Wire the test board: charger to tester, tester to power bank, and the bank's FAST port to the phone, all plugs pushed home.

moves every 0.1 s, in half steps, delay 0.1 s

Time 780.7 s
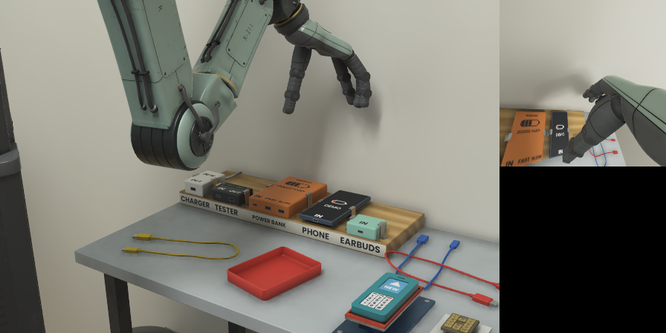C519 R532571559500600500593500538115t519487648i527625649m505626650r484626645e471563481

hold
Rm500498500
Ri497500500m500477498r500488501
Ri495500500m501448482r500451492
Ri493500499m502436455r502430465
Rm502454450r503441438
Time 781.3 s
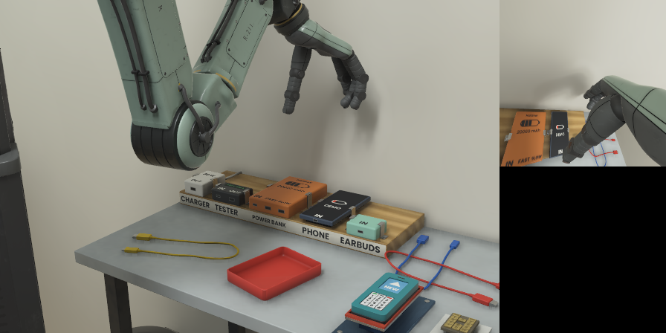C519 R532571559500600500593500538091t519487648i522623649m506572629r483575635e471563481

Rm502481465r503473445
Rr501495471
Rm500499493r500500491
Rm500500494
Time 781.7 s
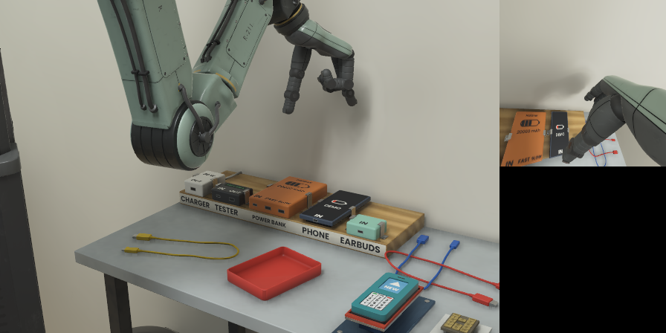C519 R532571559500600500593500538081t520487647i520621650m508553594r486548581e471563481

Rm500500496r500500499 B498500497
B493500488
B485500475
R497498497 B478501463
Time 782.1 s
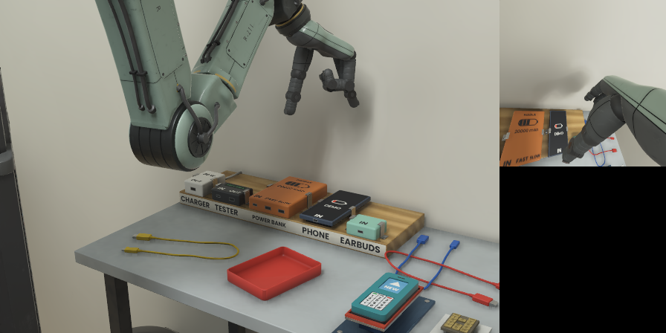C519 R533571554500600500594500534081t520487647i520621650m508553590r487548580e469562479

B473501454
R500498496 B469501448
B466502443
B464502440
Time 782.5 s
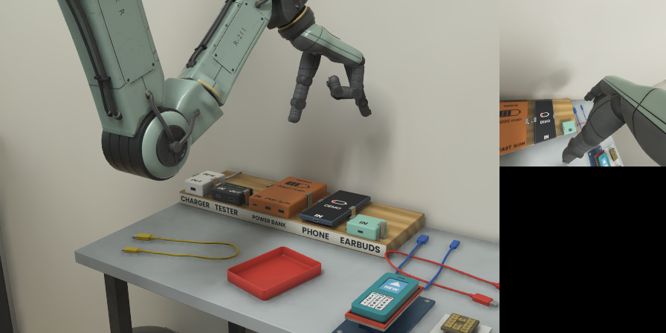C519 R535571534500600500598500519081t520487647i520621650m508553590r487548580e460563470

B465502442
B467502446
B470501451
B475501460
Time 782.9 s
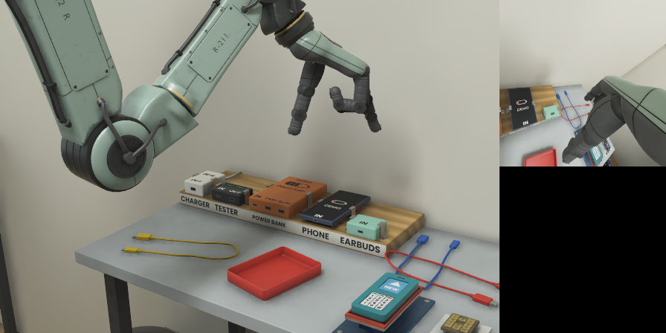C519 R533571512500600500600500502081t520487647i520621650m508553590r487548580e449563462

R501500503 B481501468
B488501480
R502502501
R501502503 B498500505
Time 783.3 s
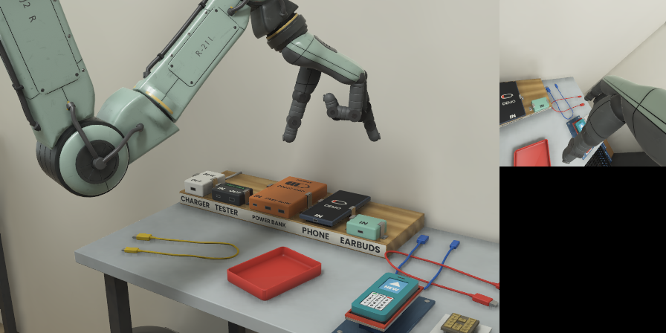C519 R531571504500600500600500496081t520487647i520621650m508553590r487548580e444563459

R503502503 B494500515
B488500524
B484500534
R493496502 B480500543
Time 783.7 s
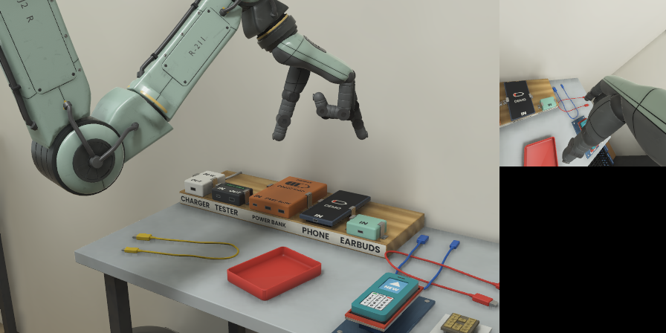C519 R523571513500600500600500502081t520487647i520621650m508553590r487548580e438562462

B476499551
B474499556
R497500501 B472499560
B470498563
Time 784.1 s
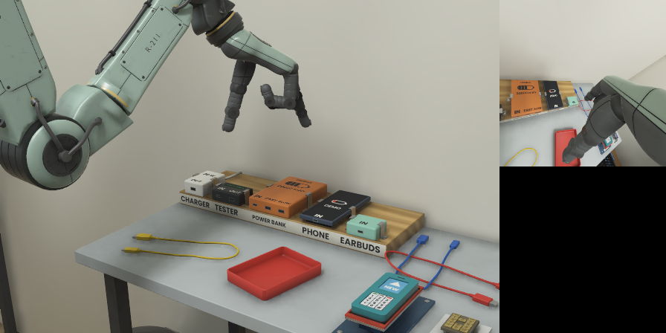C519 R499571531500600500598500518081t520487647i520621650m508553590r487548580e424562467

B469498565
B470498563
B471498561
B473498557
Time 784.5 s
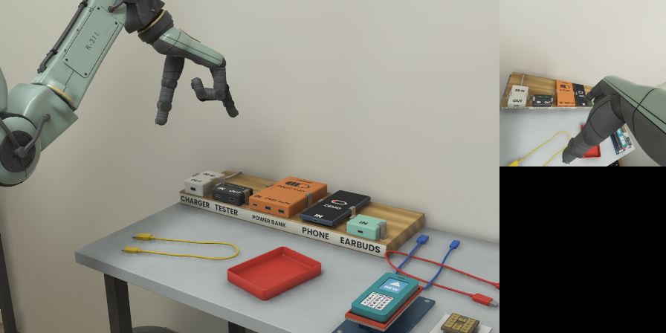C519 R467571547500600500593500537081t520487647i520621650m508553590r486548580e406562470

B475499551
R503500499 B478499544
B482499538
B486499529
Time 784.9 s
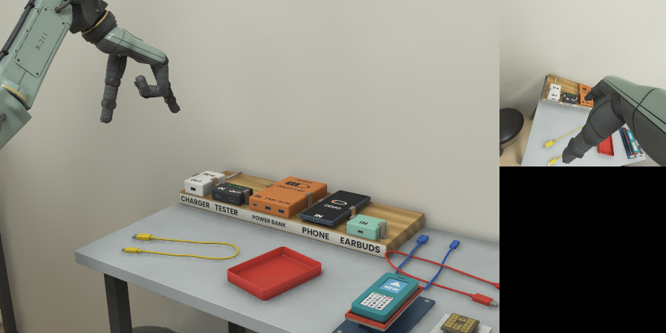C519 R442571555500600500587500550081t520487647i520621650m508553590r487548580e393563470

B491499518
B496500508
R504502500
hold
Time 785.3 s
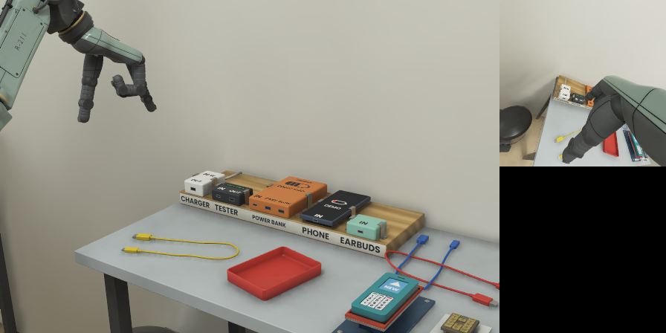C519 R436571556500600500585500553081t520487647i520621650m508553590r487548580e390563469

hold
hold
R500508494500496500500t500501500i499500500
R504516491500490500500t500504501i500497500
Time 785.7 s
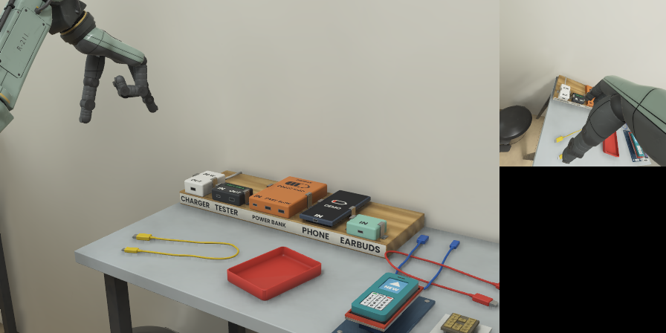C519 R436572556500600500584500554080t520487648i520620650m508553590r487548580e390563469

R505522487500488500500t500507501i500494500
R507526483500486500500t500509501i500491500
R507532481500482500500t500510500i500490500
R509540478500480500500t500510500i500490500
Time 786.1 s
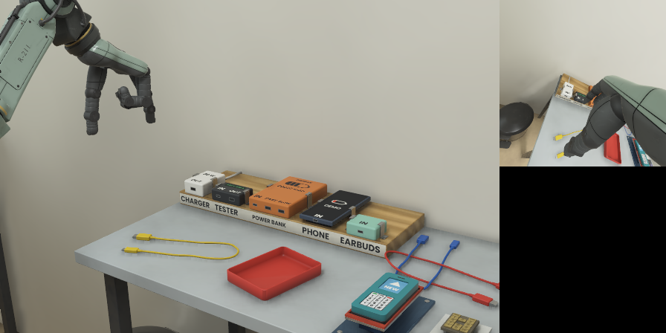C519 R438577552500600500577500563065t520498649i519610650m508553590r487548580e388564462

R510544474502478501500t500511500i500490497
R511546472502476501500t500510499i500490491
R511548472500474500500t500510495i501490486
R511548472501472498500t500511487i502491484
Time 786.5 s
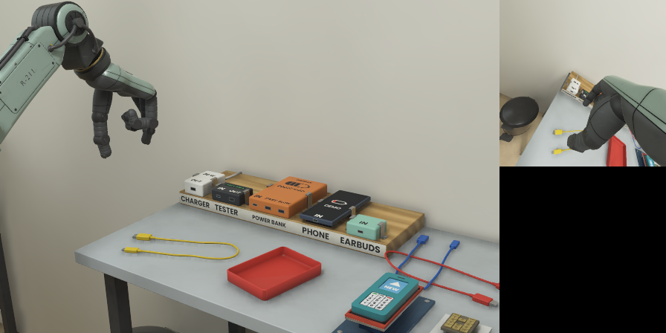C519 R440588546499600500564501577043t520511647i520595641m508553590r487548580e385565453

R511546472501474498500t502511482i502491489
R509546471500476500500t502508485i502491495
R510544474500476500500t501508492i501490499
R510544476500478500500t500509498i501490500
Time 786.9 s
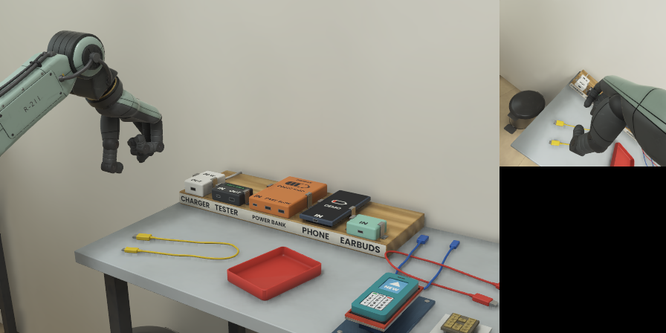C519 R443598540500600500548500588025t522524629i523583630m508553590r487548580e382565447

R509542478500480500500t500509500i500495500
R508540480500482500500i501495500
R508536480500482500500t500506500i500496500
R507534481500484500500t500507500
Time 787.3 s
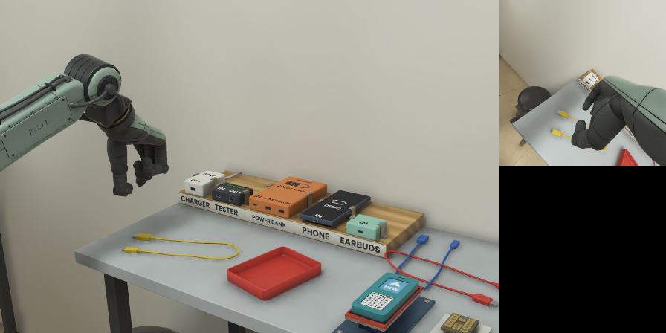C519 R445607536500600500534500594011t522533629i524576631m508553590r487548580e380565445

R506534485500486500500t501502498i501495498m500500499r500500499
R505532487500488500500t500497500i500499500m500499500r500501500
R504530489500490500500t500499500m500500501
R504528491500492500500i500499500m500500501r500500501
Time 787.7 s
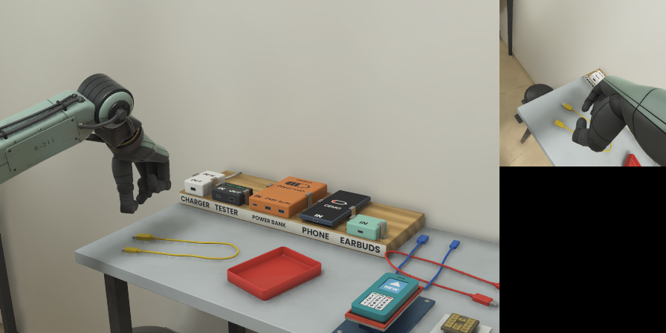C519 R446614533500600500525500597009t522535629i524573630m508552590r486549579e380565445

R503526493500494500500t501508497i502493497m500500497r500500498
R502524494500496500500t500501500i500501500m500500499r500499500
R501524496500496500500t500501500
R501520498m500500502r500500501
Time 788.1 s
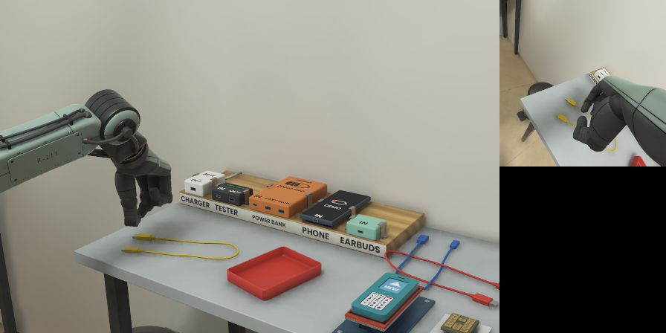C519 R446620531500600500521500598005t523538628i524573630m508552589r487548579e380565445

R501518498500498500500
R501516498
R500514500
R500510500
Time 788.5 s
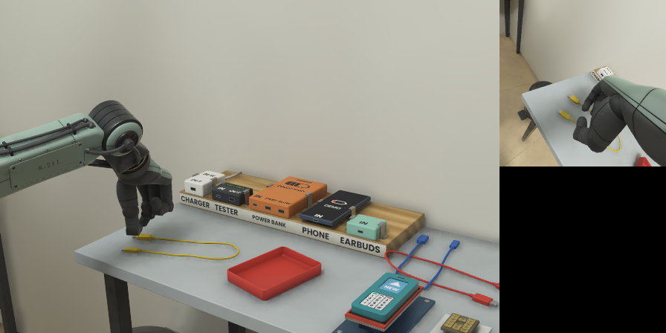C519 R446623531500600500520500598005t523538628i524574630m508552590r487548580e380565445

R500508500
R500508500
hold
hold
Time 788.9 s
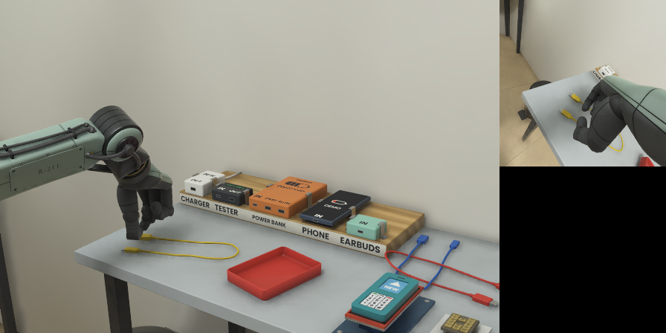C519 R446625531500600500520500598005t523538628i524574630m508552590r487548580e380565445

hold
R500502500
R500506500
R498510499
R497512501500502500500
R497512501
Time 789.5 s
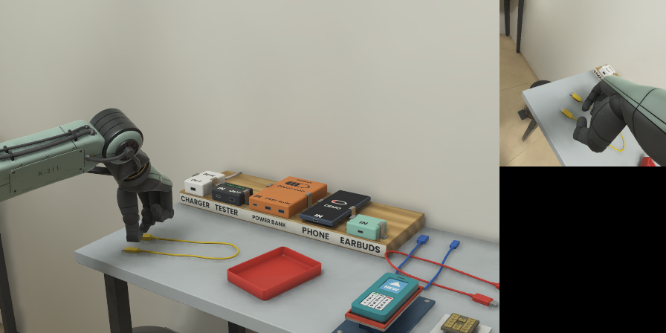C519 R446627531500600500520500598005t523538628i524574630m508552590r487548580e380565445

R497510501
R498510499500502500500
R500512500
R499512502
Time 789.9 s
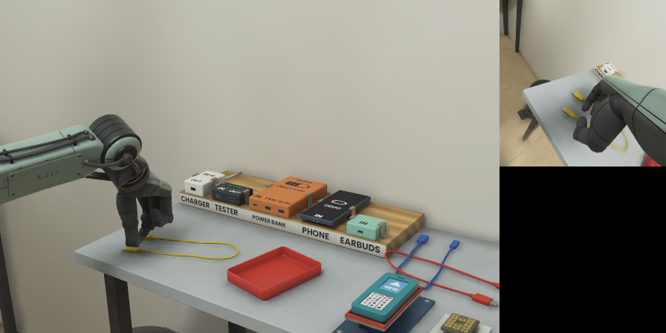C519 R446629531500600500522500598005t523538628i524574630m508552590r487548580e380565445

R499510502
R498508499
R500508500
R500510500
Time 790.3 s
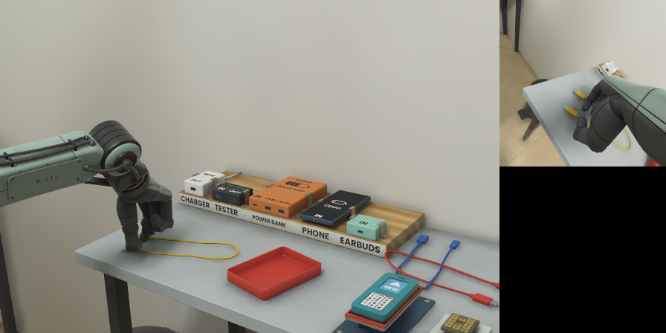C519 R446631532500600500522500598005t523538628i524574630m508552590r487548580e380565445

R500508500
R500508500
R500510500
R500508500
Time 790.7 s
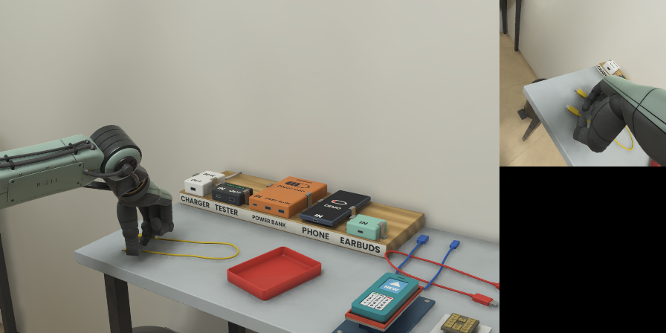C519 R446633532500600500522500598005t523538628i524574630m508552590r487548580e380565445

R500508500
R500508500
R500508500
R500508500
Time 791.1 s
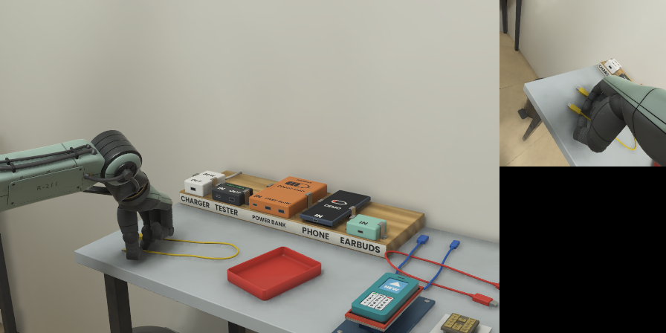C519 R446635532500600500522500598005t523538628i524574630m508552590r487548580e380565445

R500508500
R500500500
Rt499500501i499501502
hold
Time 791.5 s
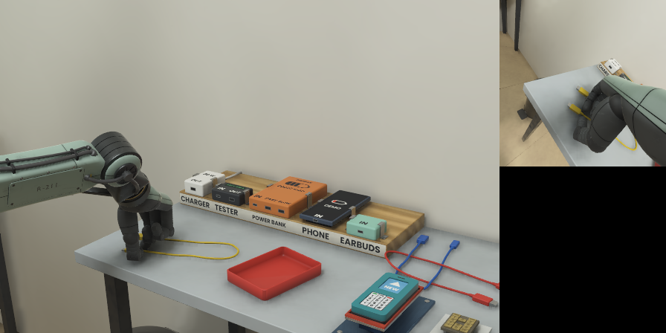C519 R446635532500600500522500598005t523538628i524574630m508552590r487548580e380565445

hold
Ri499502502
hold
Rt501503500i500498501
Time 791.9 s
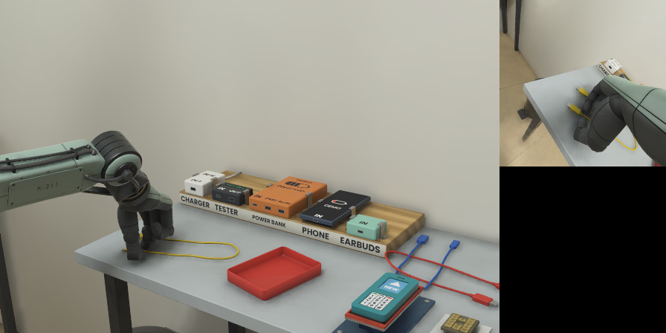C519 R446635532500600500522500598005t522538629i524573630m508552590r487548580e380565445

R500500500t501505500i501495501
R500498500i500495500
R501498498t500504500i501494500
Rt500503500i501494500
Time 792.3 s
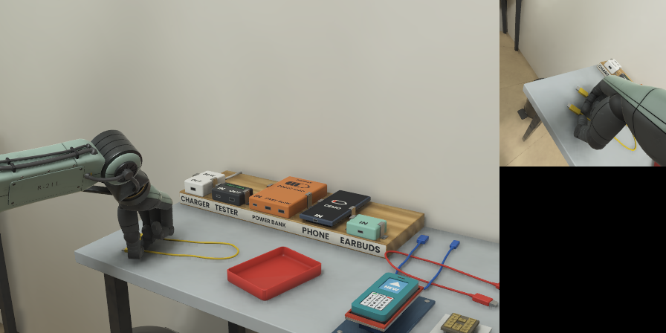C519 R446635532500600500522500598000t523543629i524568631m508552590r487548580e380565445

Rt500503500i501495500
Rt500504500i500496500
Rt500504500
Rt500501499
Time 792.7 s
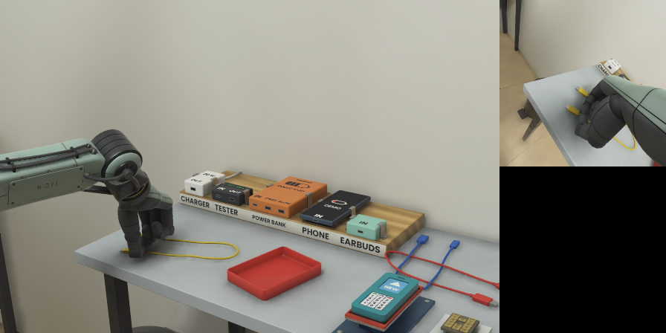C519 R446635532500600500522500598000t522547630i525563632m508552590r487548580e380565445

Rt500505497i501494496m500500499r500500499
Rt502512493i503487492m500500496r500500497
R499494502t503518489i504482488r500500496
R499488502m500500496
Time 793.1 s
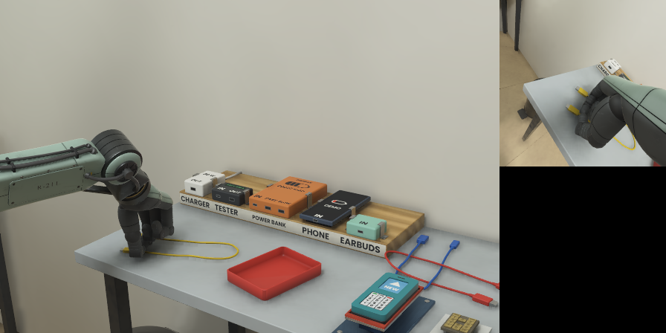C519 R446634532500600500522500598000t523547629i525562631m508552587r487549577e380565445

R500480500t503519489m500500496r500500497
R501476498i504482487m500500496r500500497
R501480498m500500496r500500497
R500486500t503519488m500500496r500501497
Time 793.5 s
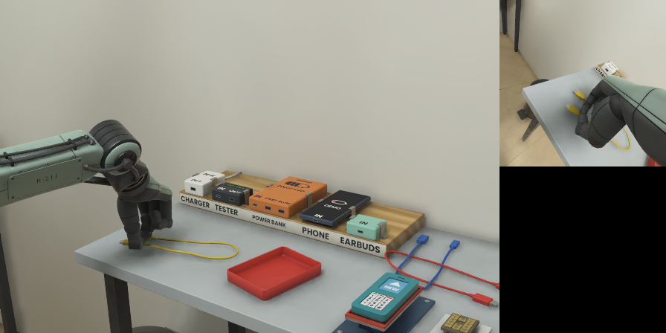C519 R446630532500600500522500598000t523547629i525562631m508552582r487549573e380565445

hold
Rm500500496r500501497
hold
Rm500501498r500501497
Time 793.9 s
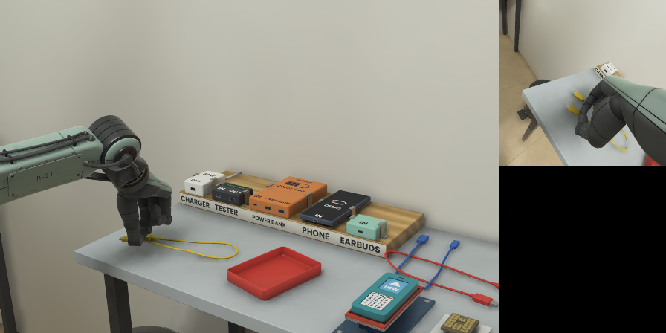C519 R446629532500600500522500598000t523547629i525562631m508552577r486550570e380565445

R500496500
R501480503500502500500
R505466509500506500500
R518456526501518498500
